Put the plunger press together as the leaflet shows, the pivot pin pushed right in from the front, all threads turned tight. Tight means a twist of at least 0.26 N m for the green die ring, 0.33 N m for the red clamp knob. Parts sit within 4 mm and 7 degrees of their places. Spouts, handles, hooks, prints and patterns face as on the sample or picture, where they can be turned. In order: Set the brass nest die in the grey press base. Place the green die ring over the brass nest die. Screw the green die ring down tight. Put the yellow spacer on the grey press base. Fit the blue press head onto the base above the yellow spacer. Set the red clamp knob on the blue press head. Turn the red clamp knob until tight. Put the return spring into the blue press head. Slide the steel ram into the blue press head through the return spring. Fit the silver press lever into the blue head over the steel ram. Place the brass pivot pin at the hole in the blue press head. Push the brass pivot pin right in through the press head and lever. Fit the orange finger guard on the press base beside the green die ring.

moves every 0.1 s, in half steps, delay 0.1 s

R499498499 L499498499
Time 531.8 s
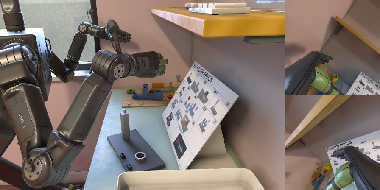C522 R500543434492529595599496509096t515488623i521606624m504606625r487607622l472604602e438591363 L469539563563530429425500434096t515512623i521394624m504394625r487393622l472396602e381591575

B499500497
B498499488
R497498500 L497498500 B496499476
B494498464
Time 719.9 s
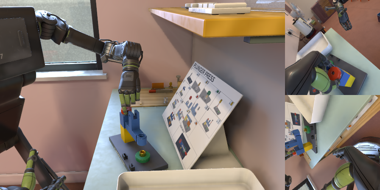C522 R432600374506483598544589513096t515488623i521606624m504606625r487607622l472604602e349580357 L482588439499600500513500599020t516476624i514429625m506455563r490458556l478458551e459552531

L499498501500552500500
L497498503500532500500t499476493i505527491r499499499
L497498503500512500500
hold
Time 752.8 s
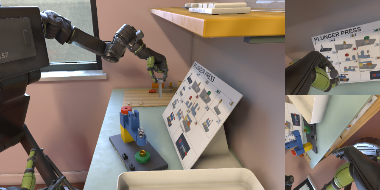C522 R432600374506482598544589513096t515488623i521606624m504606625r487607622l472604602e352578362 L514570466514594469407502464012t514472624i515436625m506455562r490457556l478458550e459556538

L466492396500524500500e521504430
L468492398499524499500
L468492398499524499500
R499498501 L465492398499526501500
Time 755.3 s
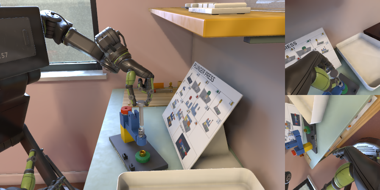C522 R432601374506482598544589513096t515488623i521606624m504606625r487607622l472604602e352578362 L496569408498594465400501510012t515472625i515436625m506455562r490457556l478458550e465557498

L499508501t500484496
L499512501
L497518503
L499524504
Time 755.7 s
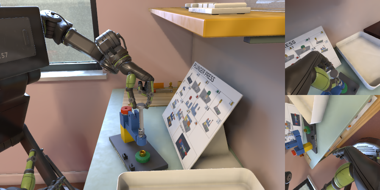C522 R432601374506482598544589513096t515488623i521606624m504606625r487607622l472604602e352578362 L496571408497594465400501510012t514472625i515436625m506455562r490457556l478458550e464558498

L500528503
L500528503
L499528501
L497528503
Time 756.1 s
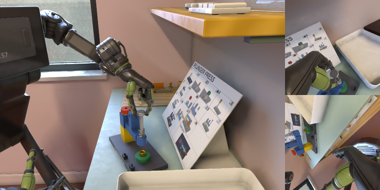C522 R432601374506482598544589513096t515488623i521606624m504606625r487607622l472604602e352578362 L496578408497594465400500510012t514472625i515436625m506455562r490457556l478458550e462560499

L497526503
L500528503t502484495
L500528503
L500526503
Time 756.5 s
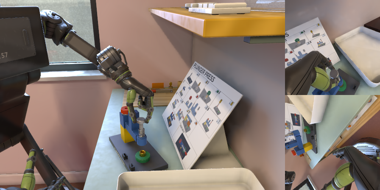C522 R432601374506482598544589513096t515488623i521606624m504606625r487607622l472604602e352578362 L496584408497594465400501510012t514472625i515436625m506455562r490457556l478458550e461563500

L499520504e499504504
L497510503e501500504
L499502501
hold
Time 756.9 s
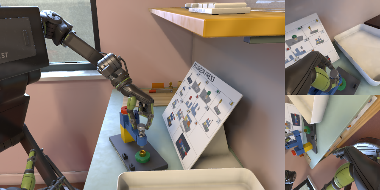C522 R432601374506482598544589513096t515488623i521606624m504606625r487607622l472604602e352578362 L496589408497594465400500510012t514472624i515436625m506455562r490457556l478458550e460565501

hold
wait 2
Lt501490498i501509498
Lt500498500i500502500
Lt500502500i500498500
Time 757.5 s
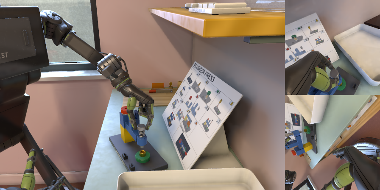C522 R432601374506482598544589513096t515488623i521606624m504606625r487607622l472604602e352578362 L496589408497594465400501510012t514472624i515436626m506455562r490457556l478458550e460565501

Lt500504500i500497500
Lt500507499i500492499m500500502r500501501l500501501
Lt501508500i500492500m500501506r500501502l501503503
Lt501504500r500502506l500501504
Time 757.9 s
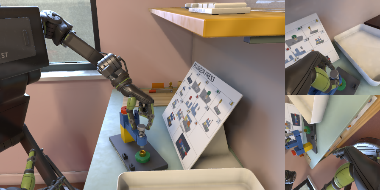C522 R432601374506482598544589513096t515488623i521606624m504606625r487607622l472604602e352578362 L496589408497594465400501510018t514477624i515431626m506455563r490457556l478459551e460565501

Li500498500m500500506r500501504l500501503
L500494506m500500506r500502506l500500506
L498482510r500501505
L500470514m500501504
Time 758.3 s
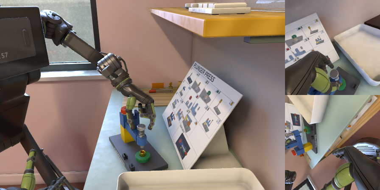C522 R432601374506482598544589513096t515488623i521606624m504606625r487607622l472604602e352578362 L496589408497594465400501510025t515481624i515426625m506456571r490459561l478461555e460565501

L500464514r500500502
L501470513r500500501l501500501
L500484508
hold
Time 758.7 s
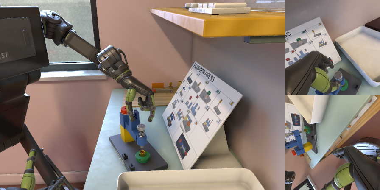C522 R432600374506482598544589513096t515488623i521606624m504606625r487607622l472604602e352578362 L496583410497594465400501510024t515481624i515426625m506457574r490460565l478461559e461563502

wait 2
Lt500502501i500497501m500500503
Lt500510502i501488502m499500516
Lt500521501i504478501m498482538
Lt501527498i506478499m497455546
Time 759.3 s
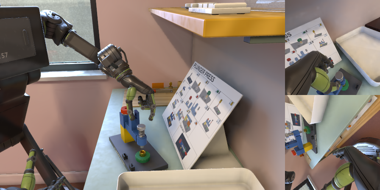C522 R432600374506482598544589513096t515488623i521606624m504606625r487607622l472604602e352578362 L496582411497594465400501510030t515484625i515421627m506458579r490460566l479461560e461563502

Lt501522497i505482497m499446533
Li505489497m502458513
Lm503475501
Lm502488499
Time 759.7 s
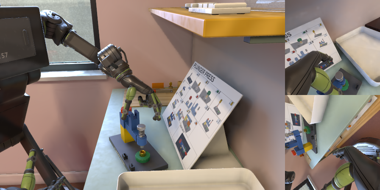C522 R432601374506482598544589513096t515488623i521606624m504606625r487607622l472604602e352578362 L496583410497594465400501510096t515511623i521396625m504405626r490460566l479461560e461563502

hold
hold
hold
Le515480507
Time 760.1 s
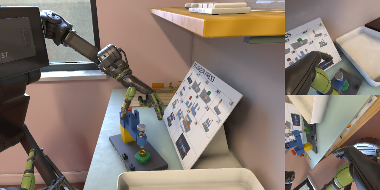C522 R432601374506482598544589513096t515488623i521606624m504606625r487607622l472604602e352578362 L496582410497594465400501510096t515513623i523394624m506394625r490460566l479461560e461563502

L499496501e529458516
Le534446517
L500498503499500501500e531444515
Le530442513
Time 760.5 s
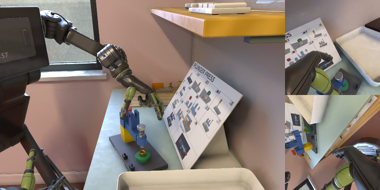C522 R432600374506482598544589513096t515488623i521606624m504606625r487607622l472604602e352578362 L496582410497594465400501510096t515513623i523394624m506394625r490460566l479461560e466555505

Le527442510
Le523442506
Le520442503
Le517446500
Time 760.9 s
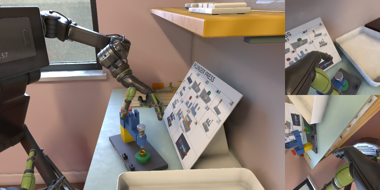C522 R432600374506482598544589513096t515488623i521606624m504606625r487607622l472604602e352578362 L496583410497594465400500510096t515513623i523394624m506394625r490460566l479461560e472543507

hold
hold
hold
hold
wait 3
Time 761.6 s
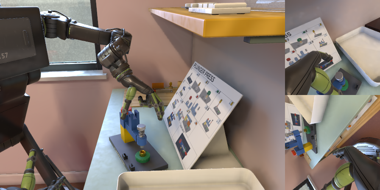C522 R432600374506482598544589513096t515488623i521606624m504606625r487607622l472604602e352578362 L496583410497594465400500510096t515513623i523394624m506394625r490460566l479461560e474536507

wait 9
L505484514501504499500t500493501i500505501m500504500
L511470528503508497500t500483501i500516501m500512500
L519460554506514497500i500516501m500512500
L527456577510522496500t499487500i500513500m500512500e500462575
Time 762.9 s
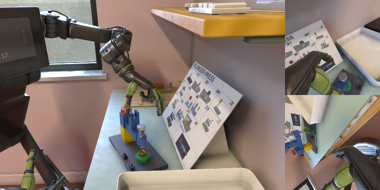C522 R432601374506482598544589513096t515488623i521606624m504606625r487607622l472604602e352578362 L498579414497594467401501514083t516501624i523405625m506401625r490460566l479461560e475534510

L531460592511526495500t499486500i500512500m500512500e494458589
L528468601511526495500t500485500i500513500m500512500e484468596
L525478604511524495500t500485500i500512500m500512500e476474599
L525482604510526493500t500489500i500512500m500512500
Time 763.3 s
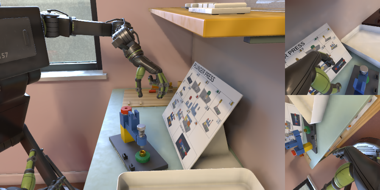C522 R432600374506482598544589513096t515488623i521606624m504606625r487607622l472604602e352578362 L504571435495597475405503532051t515484624i523421625m506416625r490460566l479461560e473527529

L521492605511526495500t500491500i500511500m500512500
L520494606511526495500t500499500i500505500m500512500
L520500606511526495500t500498500i500503500m500505500
L520504606511526492500t500501500m500500499
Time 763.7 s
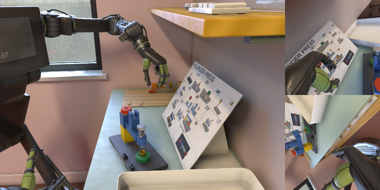C522 R432600374506482598544589513096t515488623i521606624m504606625r487607622l472604602e352578362 L509570458495599484414504550029t515476624i523432625m506431625r490460566l479461560e465522549

L517508606511526492500t500495499i500504499m500501499r500500499l500500499
L514510606513526493500t500498500i500501500m500502500r500500501l500501500
L514514606511526495500t500496499i500502500m500503500r500500499l500500499
L515516605511526495500t501492498i500504499m500505499r500500497l500500498
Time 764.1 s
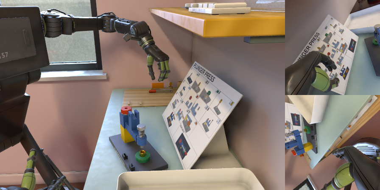C522 R432600374506483598544589513096t515488623i521606624m504606625r487607622l472604602e352578362 L513572481498600493425503566025t515473624i523434625m506432625r490460566l479461559e454520563

L513518605513526493500t500498500i500501500m500501500r499500500l500499500
L511520603513526493500t500502501i500498500r500500501l500500501
L511522603513526493500m500498501r500500502
L511526603513526493500t500503501
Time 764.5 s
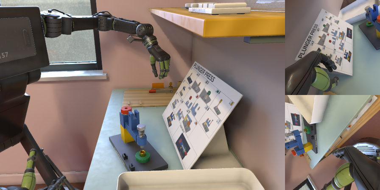C522 R432600374506483598544589513096t515488623i521606624m504606625r487607622l472604602e352578362 L517577504502600501439501579021t515471624i523435625m506434625r490460565l478461559e445519571

L510528602513528493500
L508530601513528493500
L507534602513526493500
L506536601513526493500
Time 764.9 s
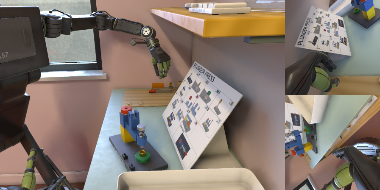C522 R432600374506483598544589513096t515488623i521606624m504606625r487607622l472604602e352578362 L520584527508599508456496590024t515473625i523434625m506434625r490460566l478461559e441518574

L507538599513526493500
L506542598513528493500
L503548595513528493500
L501552591511526492500
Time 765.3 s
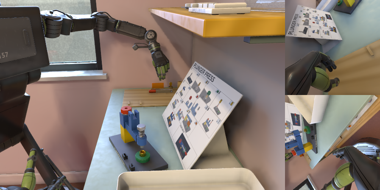C522 R432600374506483598544589513096t515488623i521606624m504606625r487607622l472604602e352578362 L522593549515598514474490596025t515473625i523434625m506434625r490460566l478461559e441519574

L502558585510526493500
L500560575511524495500
L499550554510518496500e530522474
L497534531507512496500e519514482
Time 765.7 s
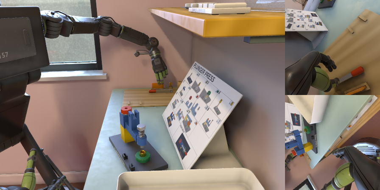C522 R432600374506483598544589513096t515488623i521606624m504606625r487607622l472604602e352578362 L523606566522596517491484598025t515473625i523434625m506434625r490460566l478461560e446524570

L500514511
hold
hold
L497496500
hold
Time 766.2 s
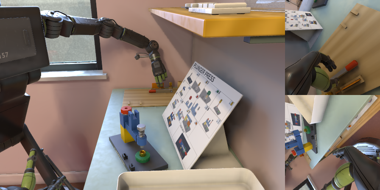C522 R432600374506483598544589513096t515488623i521606624m504606625r487607622l472604602e352578362 L523610569524595518494482598025t515473625i523434625m506434625r490460566l478461560e448526568

hold
L497496497
L496496496
hold
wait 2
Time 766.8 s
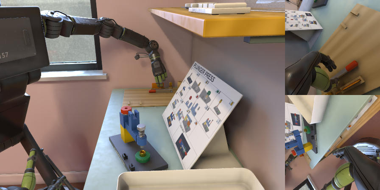C522 R432600374506483598544589513096t515488623i521606624m504606625r487607622l472604602e352578362 L523609569524595519494482598025t515473625i523434625m506434625r490460566l478461560e448526568

L500506500
L503518500
L507532499
L510538499
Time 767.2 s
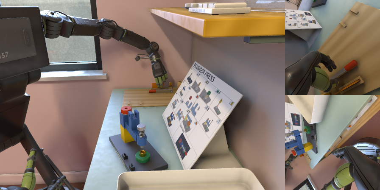C522 R432600374506483598544589513096t515488623i521606624m504606625r487607622l472604602e352578362 L523613569524595518494482598025t515473625i523434625m506434625r490460566l478461560e449528567

L508534500
L503524500
L500510500
hold
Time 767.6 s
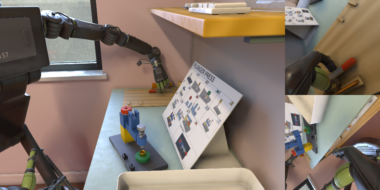C522 R432600374506482598544589513096t515488623i521606624m504606625r487607622l472604602e352578362 L525619568524595518494483598024t515473625i523435624m506434625r490460566l478461560e454535560

Lt500494500i501502501m500505500
hold
Lt500494500i500503501m500505500
Lt500497500i500504500m500505500
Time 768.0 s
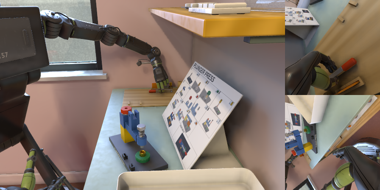C522 R432600374506482598544589513096t515488623i521606624m504606625r487607622l472604602e352578362 L525619568525595518494483598017t515469625i524436625m506438625r490460566l478461560e454535560

Lt500501500i500505500m500505500
Li500505500m500505500
Li500504501m500499500
Li500505500
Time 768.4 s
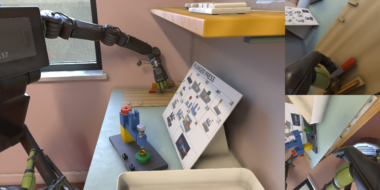C522 R432600374506483598544589513096t515488623i521606624m504606625r487607622l472604602e352578362 L525619568524595518494483598012t515469625i523442625m506443626r490460566l478461560e454535560

Lt500497500i501500500m500501500
Lt501488497i500503498m500506498r500500499l501500499
Lt502480494i499506497m499510496r500500497l501500497
Lt502477491i498509496m499511495
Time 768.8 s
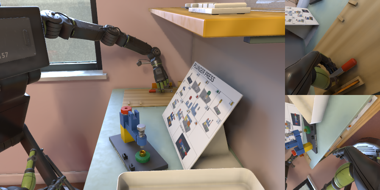C522 R432600374506483598544589513096t515488623i521606624m504606625r487607622l472604602e352578362 L525619569525595518494483598009t515468625i524444625m507443625r490460565l479461559e454535560

Lr500500497l501500497
Li498510496r500500497l501500497
hold
Lt502479493r500500497l500500498
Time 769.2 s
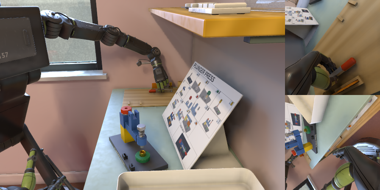C522 R432600374506483598544589513096t515488623i521606624m504606625r487607622l472604602e352578362 L525620569525595518494483598008t515466624i524444625m506444625r490460561l479461555e454535560

Lr500499497l500500498
L497490497500498500500
L497474491500494500500e483482525
L503450477501486499500t503479492r499499498l500499499e471462542
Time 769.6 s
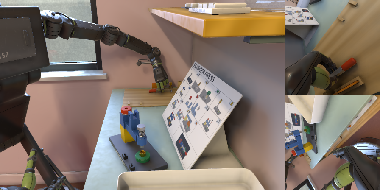C522 R432600374506483598544589513096t515488623i521606624m504606625r487607622l472604602e352578362 L525619568524595518493483598008t515466624i524444625m506443625r490459558l479461553e454535560

L506426460501478499500
L505416439499472499500
L501418426497468497500i497511496m499511495r500499499l500499499
L498428415497466497500
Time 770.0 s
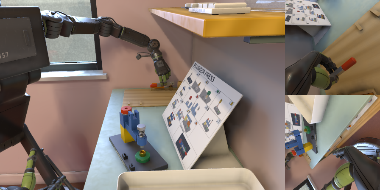C522 R432600374506483598544589513096t515488623i521606624m504606625r487607622l472604602e352578362 L527604559521595523476482595007t515466624i524444625m506443625r490459557l479460552e447525570

L496436409499466499500
L494442405499466499500
L492446402497464500500
L489452399497464500500t501480493r500499499l500499500
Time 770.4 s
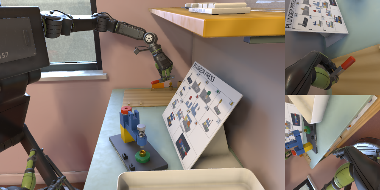C522 R432600374506483598544589513096t515488623i521606624m504606625r487607622l472604602e352578362 L526592540516595528453483586007t516466624i523443626m505444625r490458556l478459551e442519574

L487456398499466499500
L485462398499466499500
L485464398499464499500
L485466398499464499500
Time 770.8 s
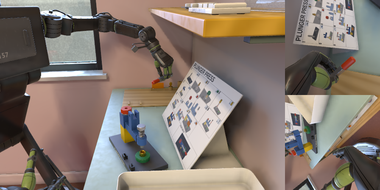C522 R432600374506483598544589513096t515488623i521606624m504606625r487607622l472604602e352578362 L523583518509595530432483572007t515466624i523443625m505444625r490457556l478458551e446520571

L485468395499464499500e555506450
L482472395499466499500e559508437
L482472395499466499500e559512429
L480478396500466500500e561512416
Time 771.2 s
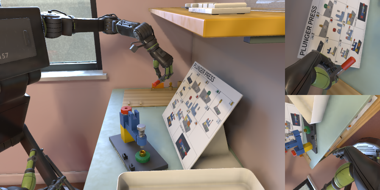C522 R432600374506482598544589513096t515488623i521606624m504606625r487607622l472604602e352578362 L520577496502595531416485552007t515466624i523443625m505444625r490457556l478458551e457522560

L480480396500466500500e559508406
L478482396499466499500
L475482396499466499500
L475484396499466499500e541496385
